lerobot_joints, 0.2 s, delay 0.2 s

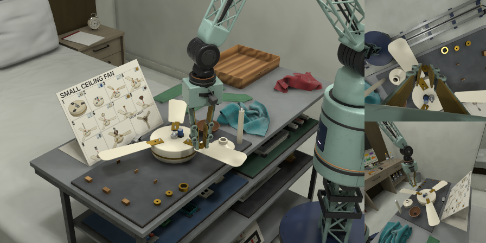R joints -25 35 118 0 27 -86, 631 280 948, 0 0 -100, 93 36 0, 23. Torso joints 148. Base. Camera 627 1719 1885, 4 -86 -51, -100 -5 0
{"j1.pos": -24.9, "j2.pos": 34.8, "j3.pos": 118.1, "j4.pos": 0.1, "j5.pos": 27.0, "j6.pos": -86.4, "grip.pos": 13, "t1.pos": 148.4, "forward.pos": 0.0, "left.pos": 0.0, "turn_left.pos": 0.0}

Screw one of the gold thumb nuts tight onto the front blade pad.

{"j1.pos": -20.9, "j2.pos": 34.5, "j3.pos": 117.2, "j4.pos": -0.2, "j5.pos": 28.5, "j6.pos": -123.4, "grip.pos": 5, "t1.pos": 148.3, "forward.pos": 0.0, "left.pos": 0.1, "turn_left.pos": 0.0}
